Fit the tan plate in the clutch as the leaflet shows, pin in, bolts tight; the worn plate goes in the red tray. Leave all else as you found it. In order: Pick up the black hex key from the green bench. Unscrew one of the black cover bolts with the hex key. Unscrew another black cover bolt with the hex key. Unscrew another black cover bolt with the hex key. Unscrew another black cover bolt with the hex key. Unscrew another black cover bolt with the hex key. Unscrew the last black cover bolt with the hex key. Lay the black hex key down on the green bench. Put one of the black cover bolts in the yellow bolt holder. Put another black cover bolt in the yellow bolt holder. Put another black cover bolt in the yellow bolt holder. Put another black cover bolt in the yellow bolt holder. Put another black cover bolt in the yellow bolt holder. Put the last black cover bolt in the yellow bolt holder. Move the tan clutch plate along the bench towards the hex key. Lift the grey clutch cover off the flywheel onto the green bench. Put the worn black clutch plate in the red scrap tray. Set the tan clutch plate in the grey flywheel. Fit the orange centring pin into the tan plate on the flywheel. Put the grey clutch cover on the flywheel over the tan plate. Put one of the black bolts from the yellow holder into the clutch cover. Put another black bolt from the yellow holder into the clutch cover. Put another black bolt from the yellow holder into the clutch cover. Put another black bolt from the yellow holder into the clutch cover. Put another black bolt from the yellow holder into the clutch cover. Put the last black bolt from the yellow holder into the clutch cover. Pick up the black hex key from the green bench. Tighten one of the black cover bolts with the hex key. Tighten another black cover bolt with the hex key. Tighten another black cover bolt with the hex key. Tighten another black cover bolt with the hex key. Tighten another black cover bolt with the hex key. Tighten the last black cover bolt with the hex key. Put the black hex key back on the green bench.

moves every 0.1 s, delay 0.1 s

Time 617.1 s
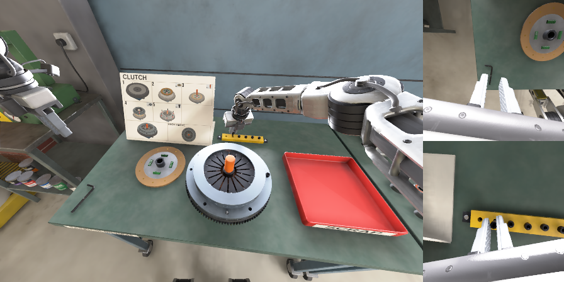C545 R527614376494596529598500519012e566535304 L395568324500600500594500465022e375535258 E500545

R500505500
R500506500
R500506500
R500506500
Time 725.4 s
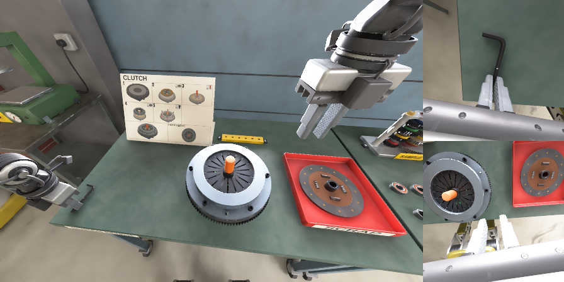C545 R549549300500600500600500503024e612502268 L388622294500600500597500474006e369533233 E500545

R478498505 L504449506500497500500
R474498506 L507442508500495499500
R471498507 L511440510499495497500
R470498507 L517441514498495494500
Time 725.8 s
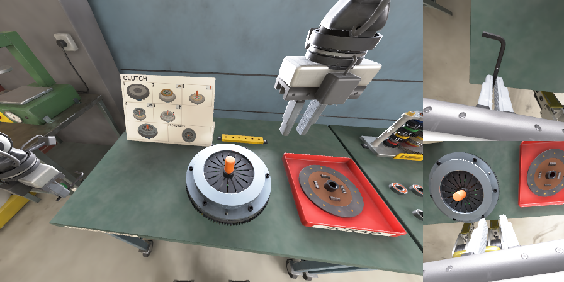C545 R539548303500600500600500503024e605498274 L389600296500600501598500479006e369530228 E500545

R470498507 L526448519498494489500
R470498507 L536457524497494481500
R470498507e472490513 L547466525497495474500
R470497507 L556475523497496470500
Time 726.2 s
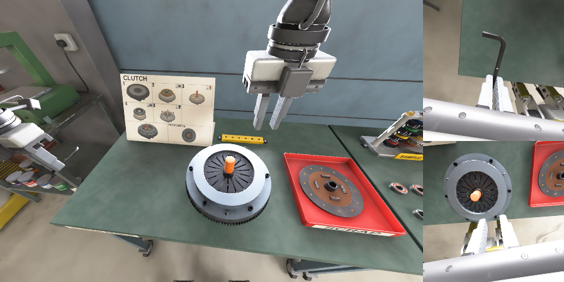C545 R524547306500600500600500503024e591493283 L403576305522597498597477488006e370531240 E500545

R470497507 L565480515497497468500
R470498507e485498508 L575482503498496466500e501500507
R470498507e471497510 L581483492498496465500
R469497507e468496509 L584482485499496465500
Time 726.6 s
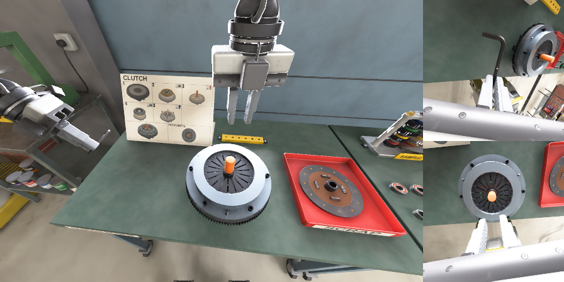C545 R511546309500600500600500503024e578491288 L433567309566575496575434495006e371532245 E500545

R469497507 L585483479499496465500
R470498507 L585483473499496465500
R471499507 L577484476500496467500
R472500507 L562485489500496471500
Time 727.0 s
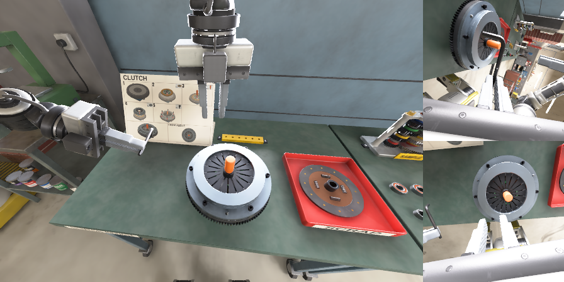C545 R498545313500600500600500503024e565490291 L470559299594533498533405499006e371536247 E500545

R476504506 L545488500500496477500
R482510504 L531492502501497483500
R490513502500500500500 L519496500501498490500
R496511501 L508499500500499496500
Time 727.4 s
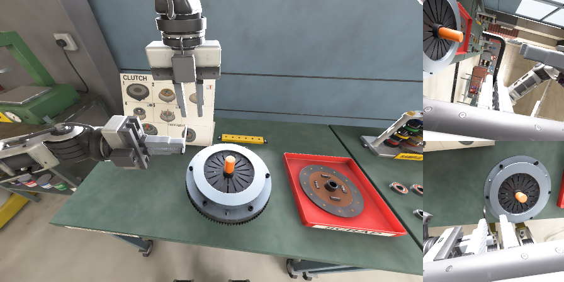C545 R488547315500600500600500503024e556492293 L488554298600502503502400500006e375545256 E500545

R499507501
R500503500
hold
hold
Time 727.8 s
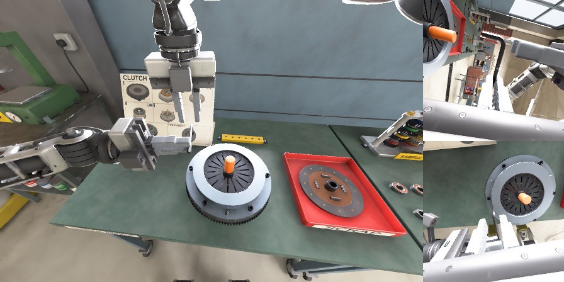C545 R488550315500600500600500503024e556493294 L489554299600500503500400500006e375545256 E500545

hold
R500506500
R500512500 L500500499
R500515500
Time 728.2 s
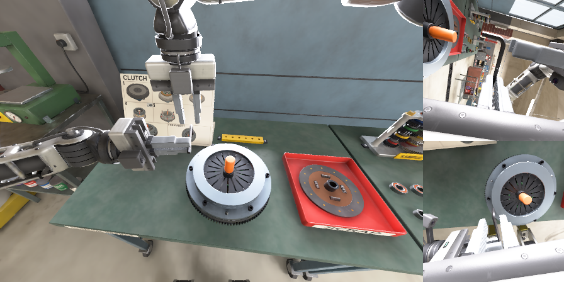C545 R488552315500600500600500503024e556494294 L489554298600500503500400500006e375545256 E500545

R500513500
R500508500
hold
hold
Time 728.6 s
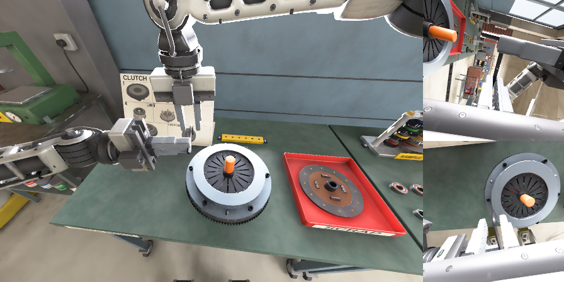C545 R488556315500600500600500503024e556495295 L489554298600500503500400500006e375545256 E500545

hold
R500500500500500500476
hold
hold
hold
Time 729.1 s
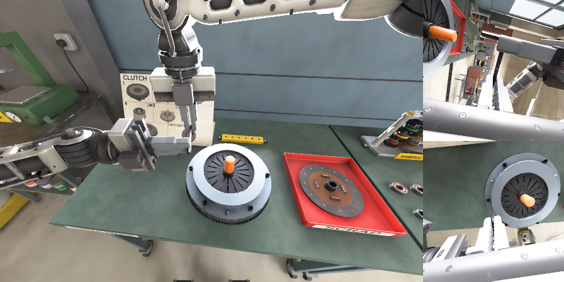C545 R488556315500600500600500503005e556495295 L489554298600500503500400500006e375545256 E500545

hold
hold
hold
L500500500500501500518
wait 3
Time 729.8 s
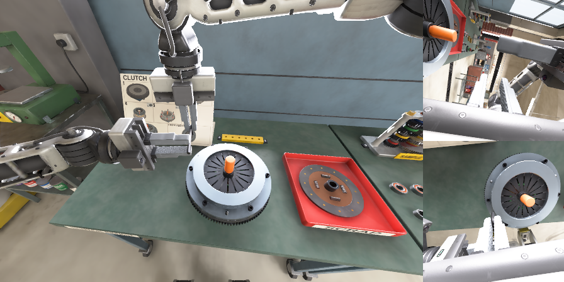C545 R488556315500600500600500503005e556495295 L489554298600500502500400500024e375545256 E500545

L499500500
L491500500
L480500499
L469500499
L463500499
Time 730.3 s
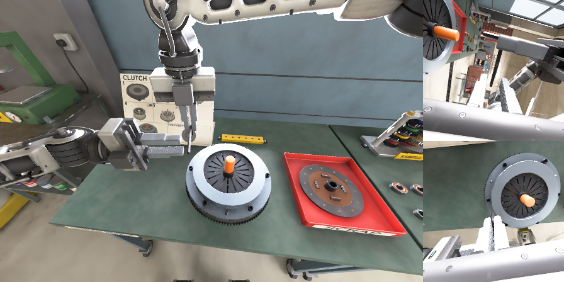C545 R488556315500600500600500503005e556495295 L481554298600500502500400500024e372542250 E500545

L468499499
L477499499
L488500500
hold
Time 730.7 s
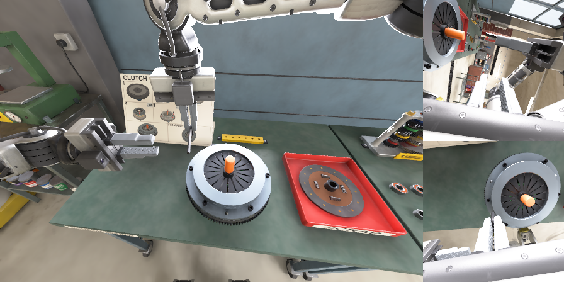C545 R488556315500600500600500503005e556495295 L470554298600500502500400500024e370537242 E500545

hold
hold
L491502503500501506500
L480505507500503513500
L464509517501505521500
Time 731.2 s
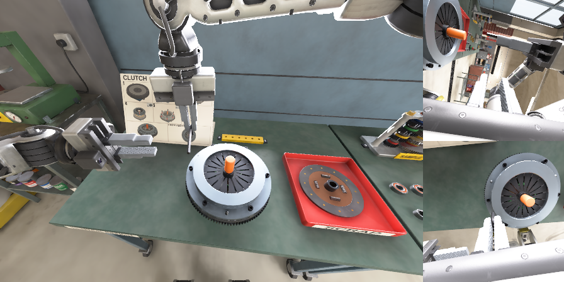C545 R488556315500600500600500503005e556495295 L467554299600507501507400500024e370536241 E500545

L451513525501507528500
L444515522502509534500
L442515514503509538500
L439515513505509540500e503494518
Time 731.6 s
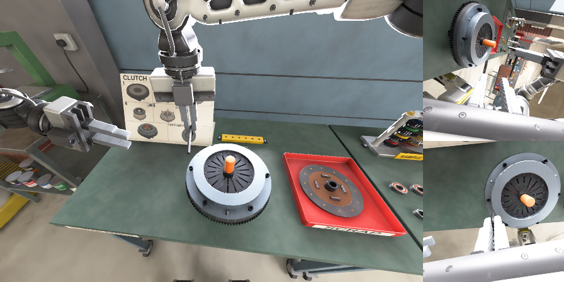C545 R488556315500600500600500503005e557495295 L449559307590542492542409496024e371535245 E500545

L436515516506510540500e504493520
R500500500 L434514520507510539500
L434512522508510539500
L439509521509509535500
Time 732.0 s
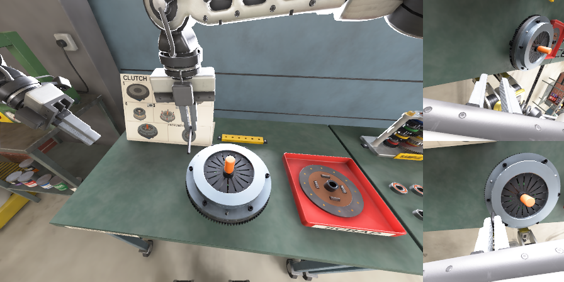C545 R488556315500600500600500503005e556495295 L421566314550586489584449481024e373533253 E500545

L447507519509509530500
L460505514507507523500
L474503510505505516500
L488502506503503508500
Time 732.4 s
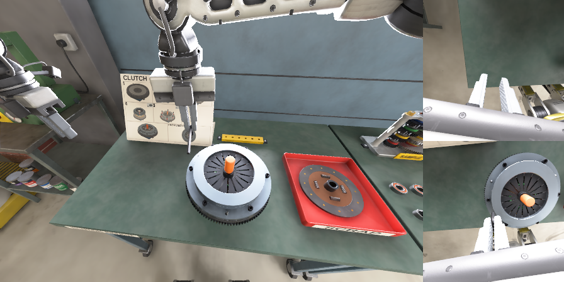C545 R488556315500600500600500503005e556495295 L397569323505600498594495467024e374532257 E500545

L497501502
hold
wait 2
B500500499
B500500489
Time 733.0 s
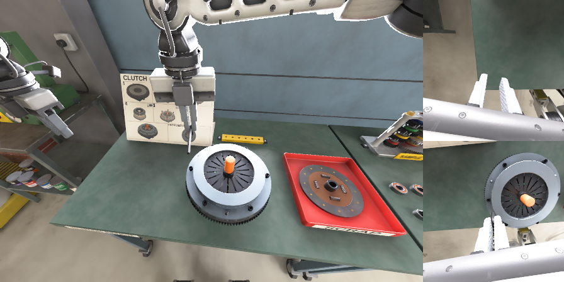C545 R488556315500600500600500503005e556495295 L395569324500600500594500465024e374532257 E500545

B500500472
L502500501 B500500458
R502500501 B500500455
B500500464
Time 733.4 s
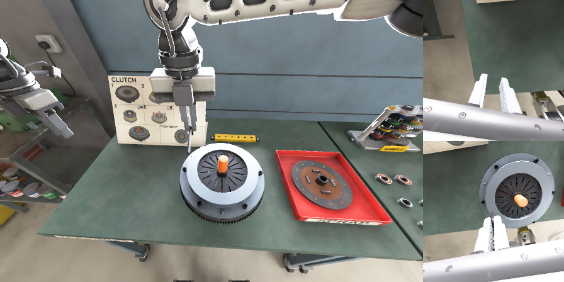C545 R488556315500600500600500503005e558495294 L395569324500600500594500465024e375532259 E500545

B500500482
R498500499 L498500499
hold
hold
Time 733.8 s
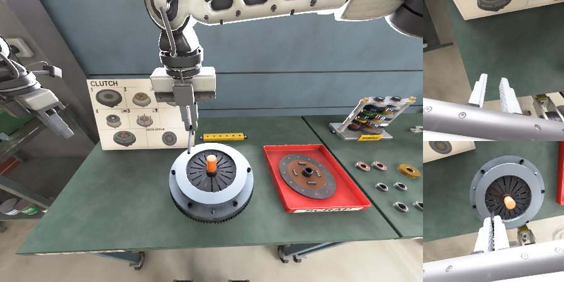C545 R488556315500600500600500503005e556495295 L395569324500600500594500465024e374532257 E500545

hold
R504502497500490500500
R507503494500477500500
R511505491500464501500
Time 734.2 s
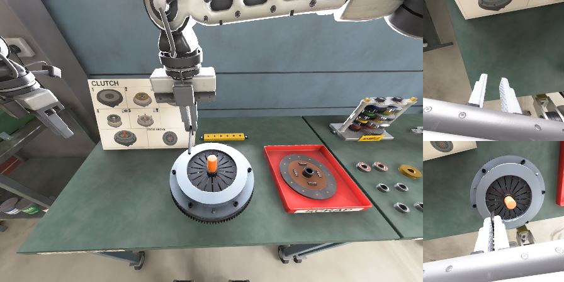C545 R489557314500600500599500514005e559496296 L395569324500600500594500465024e374532257 E500545

R514507488500455500500
R516507487500449500500
R516507487499447500500
R516508488499446500500
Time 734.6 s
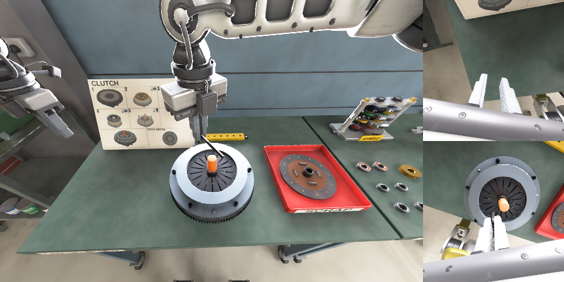C545 R495560309500600500567500574005e567502297 L395569324500600500594500465024e374532257 E500545

R515508488500446500500e516511501
R514507488500446500500e516509500
R514507488500446500500
R513508488500446500500
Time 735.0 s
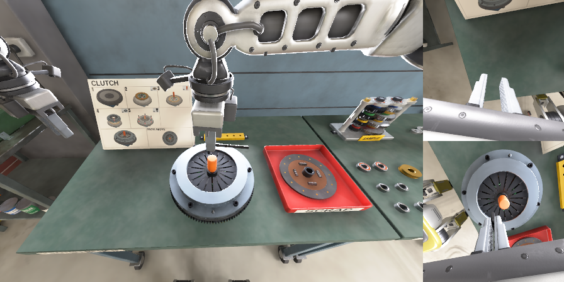C545 R501563304500600500492500600005e574507298 L395569324500600500594500465024e374532257 E500545

R513508488500446500500
R512507487500446500500
R512508487500445499500e511512500
R512508487500445499500e510510499
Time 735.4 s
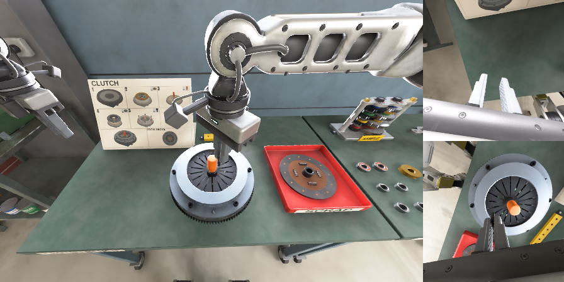C545 R507566298499600500421499562005e579513298 L395569324500600500594500465024e374532257 E500545

R511507486499446500500e510511499
R511507485499446500500e510512499
R511508485500446500500e509510498
R510511485500448500500
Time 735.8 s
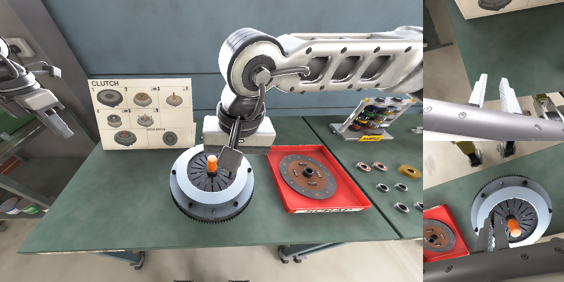C545 R512570292500600500401500484005e584518297 L395569324500600500594500465024e374532257 E500545

R509514487500451500500
R506520492500462500500
R502526496500475500500
R500527498500482500500
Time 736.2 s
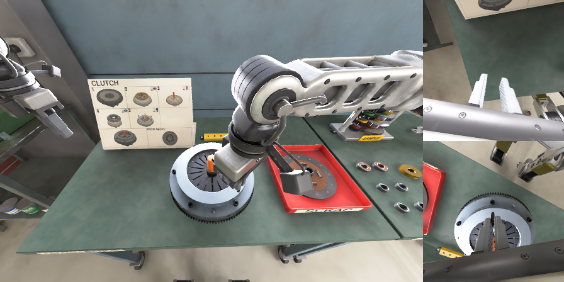C545 R515577287500600500431500428005e586526297 L395569324500600500594500465024e374532257 E500545

R499526499500485500500
R500524499500487500500
R500520499500489500500
R500511500500494500500
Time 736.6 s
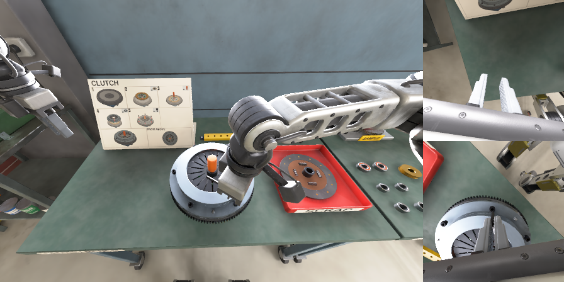C545 R515589286500600500448500414005e586532298 L395569324500600500594500465024e374532257 E500545

R500503500500498500500
hold
hold
R500500501
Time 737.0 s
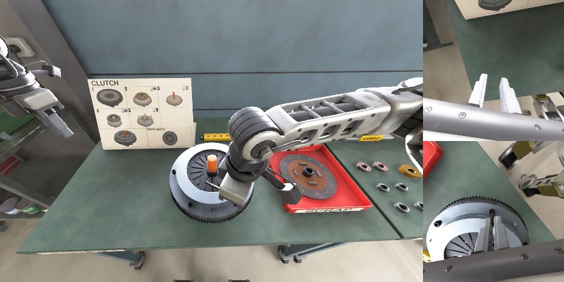C545 R515590286500600500452500412005e586532298 L395569324500600500594500465024e374532257 E500545

R500501501
R500502501
hold
R500501500501503500500
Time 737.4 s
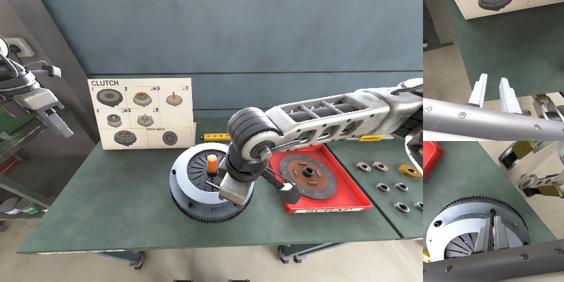C545 R515591287500600500452500412005e586533298 L395569324500600500594500465024e374532257 E500545

R500501500501506500500
R500501500500507500500
R500501500499507500500
R500501500500507500500
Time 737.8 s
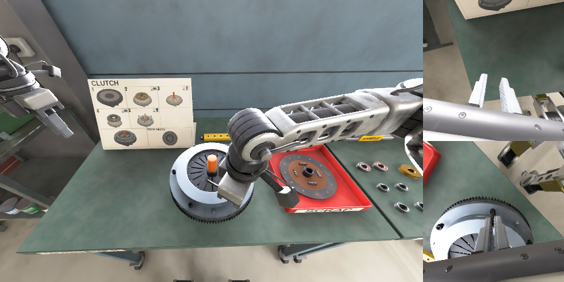C545 R515591287500600500443500418005e586533298 L395569324500600500594500465024e374532257 E500545

R500502500500507500500
R500502500500507500500
R500502500500507500500
R500502500500505500500
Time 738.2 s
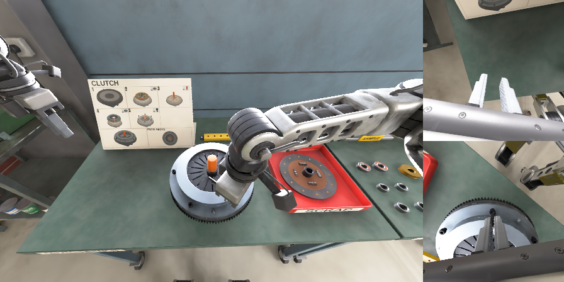C545 R515591287500600501436501423005e586533298 L395569324500600500594500465024e374532257 E500545

R500502500499503501500e502499499
R500502500499502501500
R500502500500502500500
R500502500500502500500
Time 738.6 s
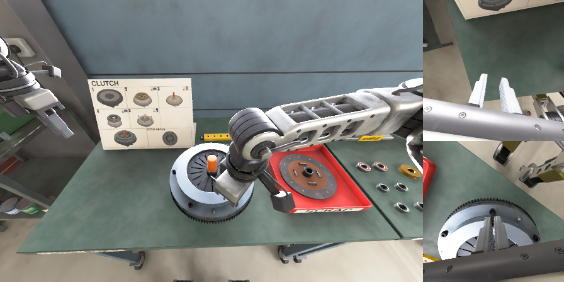C545 R515591287500600500432500427005e586533298 L395569324500600500594500465024e374532257 E500545

R500502500500502500500
R500503500500498500500
R500503500500494500500
R500503500500495500500
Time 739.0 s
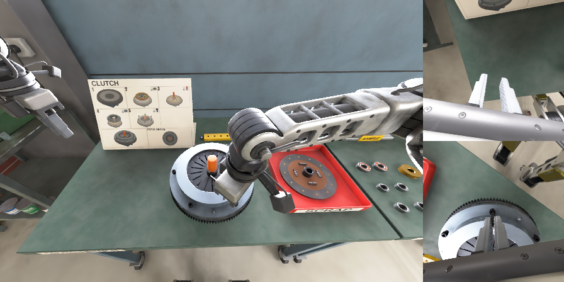C545 R515591287500600500434500425005e586533298 L395569324500600500594500465024e374532257 E500545

hold
hold
R500499500
R500495500500497500500
R500496499500487500500
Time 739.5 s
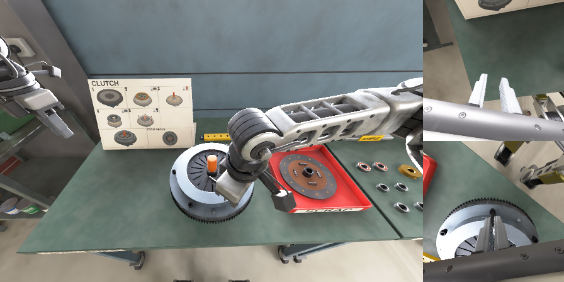C545 R515591287500600500436500423005e586532298 L395569324500600500594500465024e374532257 E500545

R499501499500478500500
R499502499500483500500
hold
R500500500500499500500
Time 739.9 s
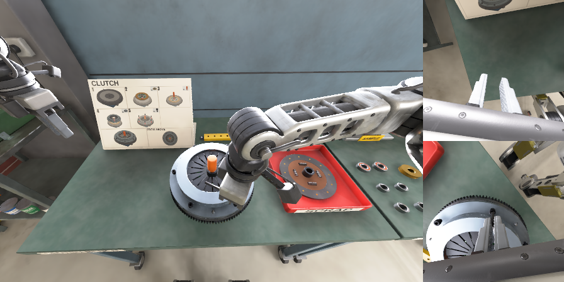C545 R515590287500600500455500411005e586532298 L395569324500600500594500465024e374532257 E500545

hold
hold
R500501500
R501502500500501500500
R501502500500506500500
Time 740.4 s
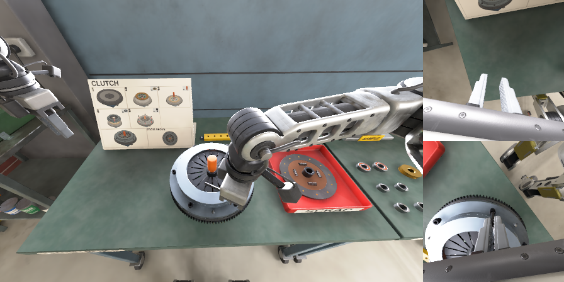C545 R515591287500600500455500411005e586532298 L395569324500600500594500465024e374532257 E500545

R500502500500512500500
R500501501500515500500
R500501501500515501500
R500501501500515501500
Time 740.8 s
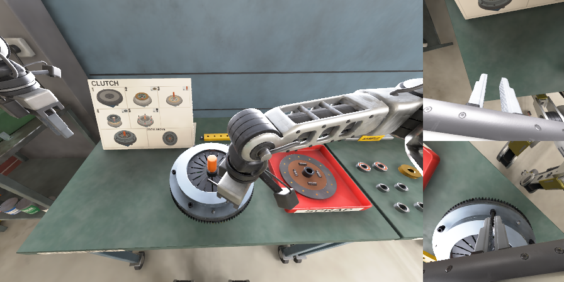C545 R515591287500600500440500420005e586533298 L395569324500600500594500465024e374532257 E500545

R500501500500514500500
R500501500500514500500
R500500500500515500500
R500500500500515500500
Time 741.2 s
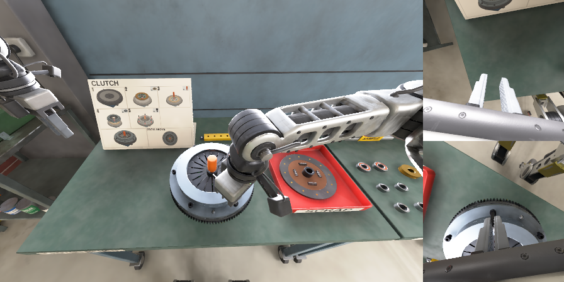C545 R515591287500600500422500438005e586534297 L395569324500600500594500465024e374532257 E500545

R500500500500515500500
R500500501500515501500
R500500501500514501500
R500500500500514500500e500498500
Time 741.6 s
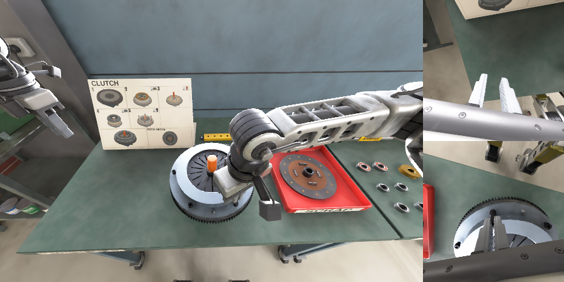C545 R516592287500600500410500457005e587534297 L395569324500600500594500465024e374532257 E500545

R500500500500515500500
R500500500500515500500
R500500500500514501500
R500500500500514501500
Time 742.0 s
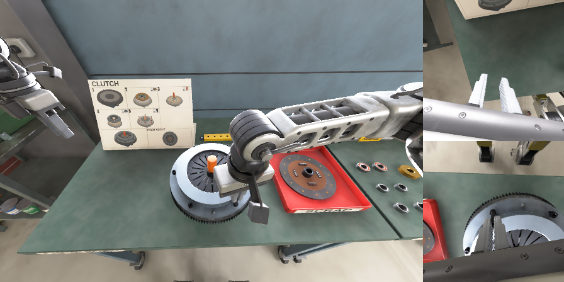C545 R516592287500600500403500478005e587534297 L395569324500600500594500465024e374532257 E500545

R500500500500515500500
R500500500500515500500
R500500500500515500500
R501500500500514501500
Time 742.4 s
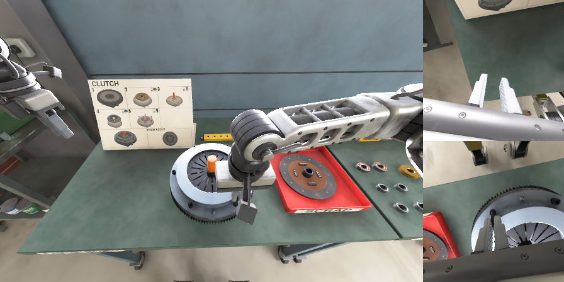C545 R516592287501600500400501501005e587535297 L395569324500600500594500465024e374532257 E500545

R501500500500514501500
R500500500500515500500
R500500500500515500500
R500500500500515500500
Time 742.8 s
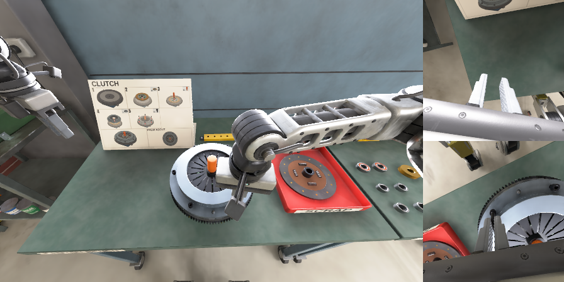C545 R517592287500600500403500523005e588535297 L395569324500600500594500465024e374532257 E500545

R500501500500513500500
R500501500500504500500
R500502500500496500500
R500501500500495500500
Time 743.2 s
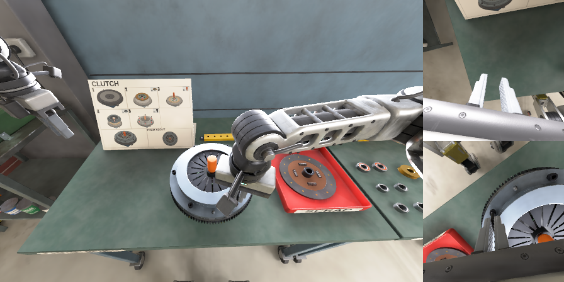C545 R517592287500600500405500531005e588536297 L395569324500600500594500465024e374532257 E500545

hold
R500500500
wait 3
R501500500500523500500e502497500
R502501499500547500500 Le500501500
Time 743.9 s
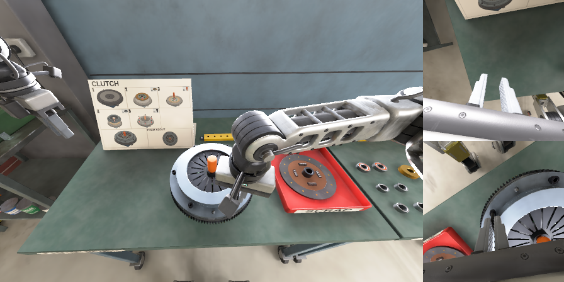C545 R517592287500600500405500533005e588535297 L395569324500600500594500465024e374533257 E500545

R502501498500555500500
R502500498500555500500
R501501497500555500500
R501501497500555500500
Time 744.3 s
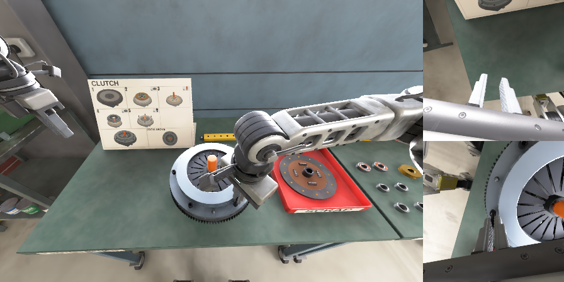C545 R518592287500600500460500591005e589536296 L395569324500600500594500465024e374532257 E500545

R500501497500555500500
R500501497500556500500
R499501497500556500500
R499501497500551500500
